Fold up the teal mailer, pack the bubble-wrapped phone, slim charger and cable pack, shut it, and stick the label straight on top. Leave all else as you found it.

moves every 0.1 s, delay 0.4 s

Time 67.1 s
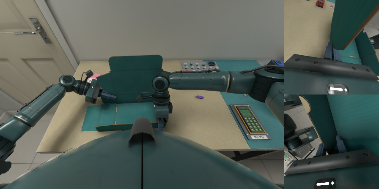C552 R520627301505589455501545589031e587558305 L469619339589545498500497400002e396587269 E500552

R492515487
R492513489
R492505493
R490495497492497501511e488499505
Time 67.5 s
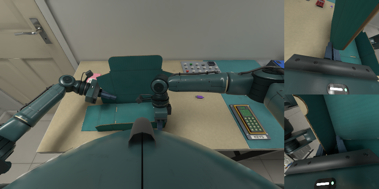C552 R520629301506591459503541591031e586559305 L468619339589545498500497400002e396587269 E500552

R491486503497496501500
R495477510504497502519
R497470514511498503500 L499509499500501504500
R498469516515499502516
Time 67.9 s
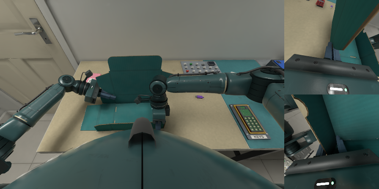C552 R518629300505591460505540592030e585559306 L468619339589545498500497400002e395587269 E500552

R499470515516499502500
R500474512515499502500
R500484507509500501500
R500495502
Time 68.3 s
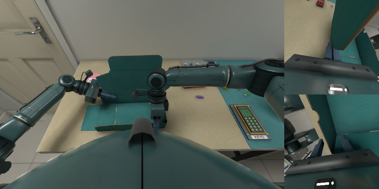C552 R515620303504594467501533594054e585553307 L468619339589545498499497400002e396586269 E500552

hold
hold
hold
R501502507502499500493 L499509499
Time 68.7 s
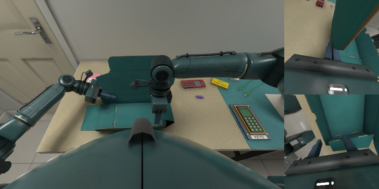C552 R515609308501599487499513599066e588545308 L468619339589545498499497400002e396586269 E500552

R503503514504498500478 L499509498501500504500
R506503520507497501500 L499509498502500504500
R509504524508496501479
R517505521506497500500 L499509499501501504500
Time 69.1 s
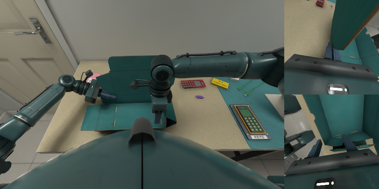C552 R515609308501599487499513599066e589545308 L468619339589545498499497400002e396586269 E500552

R525506516503498500490e518497491 L499509498501501504500
R530509511e522497488
R532512507
R532516504500500499500
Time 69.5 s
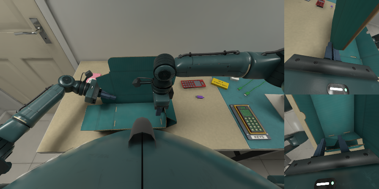C552 R517610316501600496495504600036e591545307 L468619338589545499500499400002e395587268 E500552

R531520502500500497500
R530523502501500493500
R529525502501500490508
R529524502500500491500
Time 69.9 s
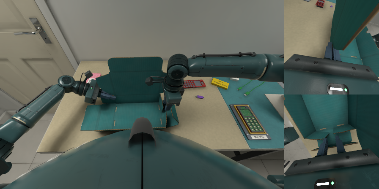C552 R529614321501600499493501600026e600544301 L468619338589545500499500400002e395587268 E500552

R529520503500500495517
R530515503500500500500
R530511504500501505520
R529505505500501510500e527494474
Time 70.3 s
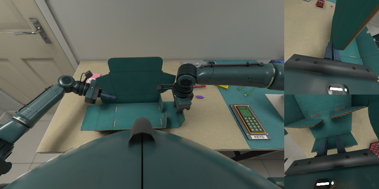C552 R543623322510600500493501600031e605547297 L468619338589545500499500400002e395587268 E500552

R527501505500500513520
R522498503499500515500
R515497502499500518520
R508497501499500520500
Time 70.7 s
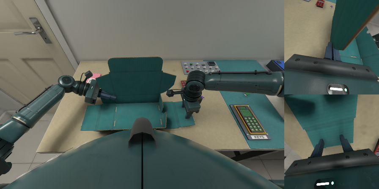C552 R556630323510599499494501600056e612548291 L468619338589545500499500400002e395587268 E500552

R500497501499500521519
R491498500499500522500
R482499499499500523510
R474500499499500523500
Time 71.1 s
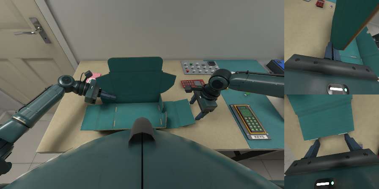C552 R565629325487599498494501600085e623546278 L468618338589545500499500400002e395587268 E500552

R469502499499500521500
R467504497499500514500
R468503492499500506500e494505509
R474492481500500501500
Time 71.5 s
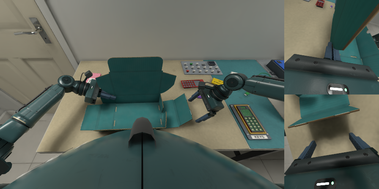C552 R562628324455589496494501600110e627548271 L468618338589545500499500400002e395587268 E500552

R480481471501500497500
R483480467503501490500e507481494
R483483468506503483500
R482486472508504479500
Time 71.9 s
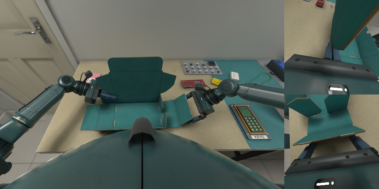C552 R548629322437577495494501600110e625552273 L468619338589545499499500400002e395587268 E500552

R480489483512504476500
R479491493514504474500
R477492498515504475500
R476492499515503478500
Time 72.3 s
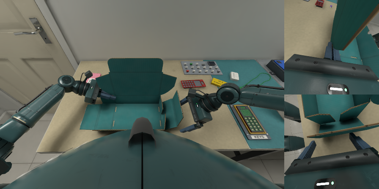C552 R540621309449586501496496600110e627546271 L468619338589545499498501400002e395587268 E500552

R476493503511501485500
R478496507505500492500
R487499507501500496500
R495500503
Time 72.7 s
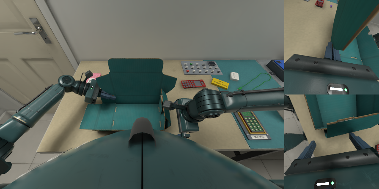C552 R532617304484596523497477597110e614547289 L468619338589545499498500400002e395586268 E500552

hold
hold
R497501510
R494501520
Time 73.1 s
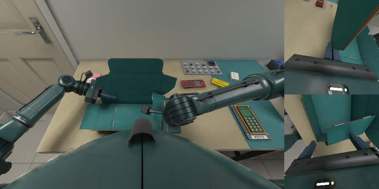C552 R523614305499594533494467594110e597550302 L468619338589545499498500400002e395587268 E500552

R492500525499500500500
R489500525498500500500
R485502519495500500500
R483504513492500500488 L499509499
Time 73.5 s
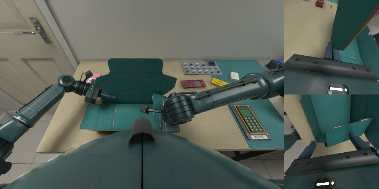C552 R523614307499594533494467594110e596550303 L468619338589545499498501400002e395587268 E500552

R483505507489500501500
R486507502487500501475
R489509498487501501500
R493513495487501500478e491504503
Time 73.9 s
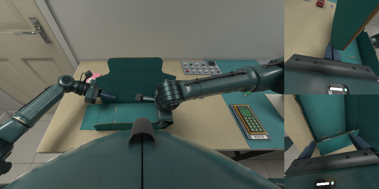C552 R518615316500596528493472596110e592549305 L468619339589545500500501400002e395587268 E500552

R498514493485501500500e494506501
R502514492484501500479
R505513489483501498500
R507512488483501497480
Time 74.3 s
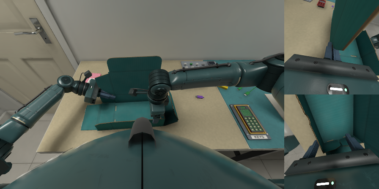C552 R513617316501600509492491599084e587550307 L467619339589545501501502400002e395587267 E500552

R509510486483501497500
R511508486484501497483
R512506486485501496500
R514505489487501496500
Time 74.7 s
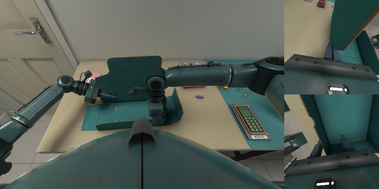C552 R513622311503599484493516598055e585553307 L468619339589545501501502400002e395587267 E500552

R514502493492500498500
R514500498
R511498501
R508497502
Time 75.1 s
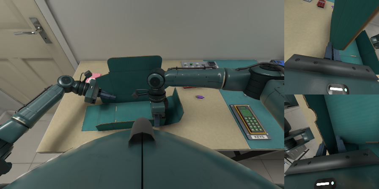C552 R517625305507592461496540592030e584557307 L468619339589545501500501400002e395587267 E500552

R504499501
R503502501
R502502500
hold
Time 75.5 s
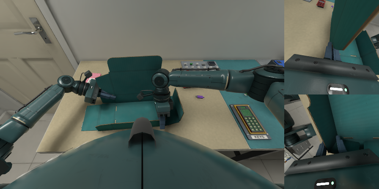C552 R523625304508589454497546589030e587558305 L468619339589545501500501400002e395587267 E500552

hold
R496493506504500500514
R491483512509500502528
R489474514514500503500e503480504
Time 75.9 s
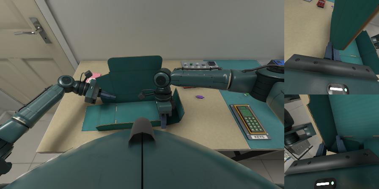C552 R524625304508589454496546589030e588557305 L468619339589545501500501400002e395587267 E500552

R492471513517500503529e507476503
R498471510517499503500
R506472506516499503525 L499509497499501504500
R521475499514501503500
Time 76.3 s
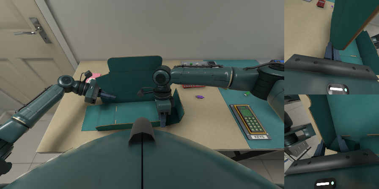C552 R522621306507592460496540592044e588555305 L468619339589545501500501400002e395587267 E500552

R536480494512502503521
R546488495508502506500
R550497498504501510515
R547508500501500514500
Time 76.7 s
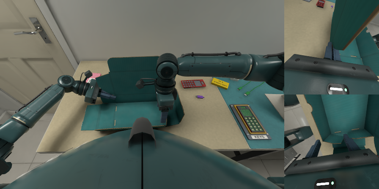C552 R521608311503599485493515599080e593545305 L468618339589545500500501400002e395587267 E500552

R541518500499500517500
R528532498499500522500 L499509498
R514544497499500526500
R500546497499500525500
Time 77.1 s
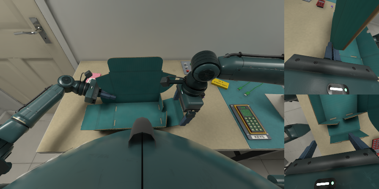C552 R539603309492600498495501600109e616542288 L468618338589545500500501400002e395587267 E500552

R488540497500500522500e500513494
R479528497500500517500e496512505
R475516497500501511500
R474502497502502505500
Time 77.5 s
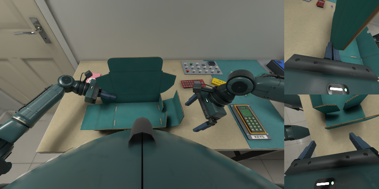C552 R551616308460591496495502600110e630545264 L468618339589545500500501400002e395587268 E500552

R474491497503502500500
R477487497505503495500
R479489498507504490500
R482491498507504482500
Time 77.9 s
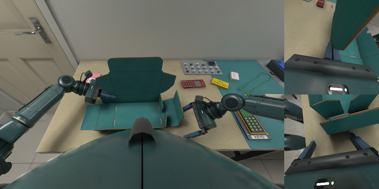C552 R544629306437578496496501600110e629551265 L468619338589545500500501400002e395587268 E500552

R485493499508504475500
R486495502509503472500
R486496502508502472500
R487496501507502476500
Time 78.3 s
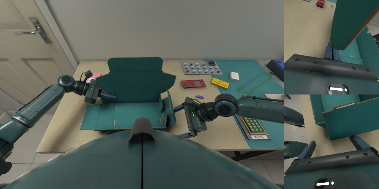C552 R534624305443582505500494600110e627551269 L468619339589545500499501400002e395587268 E500552

R489497500505501480500
R493499499502499487500
R495499500
hold
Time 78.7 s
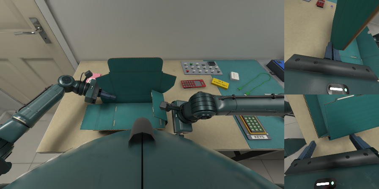C552 R528622304479596518500481598110e613556287 L468619338589545500499501400002e395587268 E500552

R497500501
R497500501500498500500 L501509498
R498496501500500500500
R498492502500501499500
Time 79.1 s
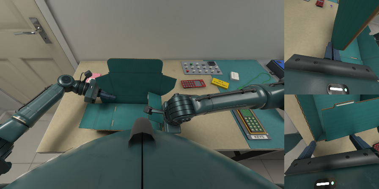C552 R526621304499597523498477597110e601558297 L468619338589546499498501400002e395586268 E500552

R496490502501501499500
R493490501502500500492
R490491502
R487492505503498501483e489496508
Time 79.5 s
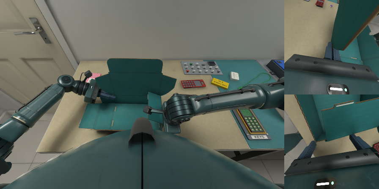C552 R525621304500597523499477597110e600558298 L468619338589545499499501400002e395586268 E500552

R487494508504497501500
R489496509503496501485
R490496511503496502500
R490496511502496502495
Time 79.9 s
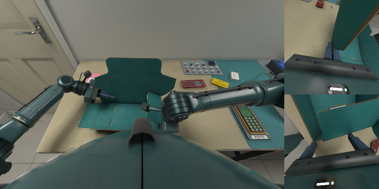C552 R524617304502597524502476597101e597558300 L467619338590544499499500400002e395587268 E500552

R488496510500496502500
R486497507498496503500
R484498505496496504500
R483499504494495504495
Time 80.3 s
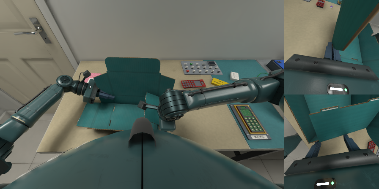C552 R522617307504596527502473596075e595557302 L466619339590544499499500400003e395586268 E500552

R479500504491495504500
R476501504488495504495
R474503503486495505500
R473508500485494507493
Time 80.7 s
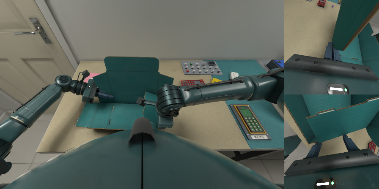C552 R521617308505597522503478597071e593556303 L465619339589545500500500400003e394586268 E500552

R500501501500500500500 L500501501500500500500
R502502500504500500508
hold
hold
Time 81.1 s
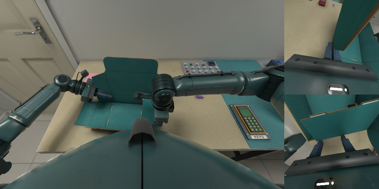C552 R519616309508600505505494600059e589556305 L463619340589546501501502400003e394586268 E500552

R499500500499498501500
hold
R502501498501498503513 L503501501
R507502495504498506500 L505501501
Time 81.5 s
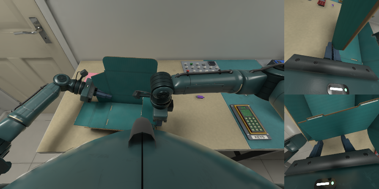C552 R519616309509599505507494600059e589556305 L463619340589546500499501400003e394585268 E500552

R511503493507497506521 L507502500500499501500
R511504492508497503500 L508502500
R511505492508497501524 L508503500500499502500
R511505492507497500500 L509504500
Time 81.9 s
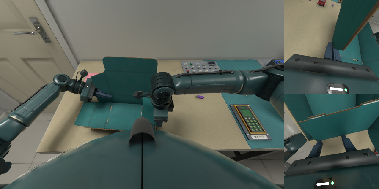C552 R519616308507600506506494600067e591556304 L463619340589546500499501400003e394585268 E500552

R511503492506497500513 L509505500500500503500
R509499494505498500500 L509506499
R507494497505499500500 L507508499
R504491500505499500500 L506510499
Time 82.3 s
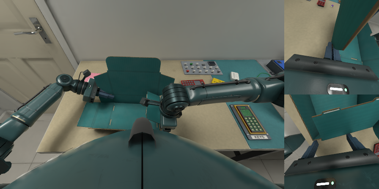C552 R524618305501598518502482598097e598557299 L466619340589546500499501400002e395586268 E500552

R499492501504499500500
R493496501 L502511499
R488499501501500499500 L502511499
R486502501
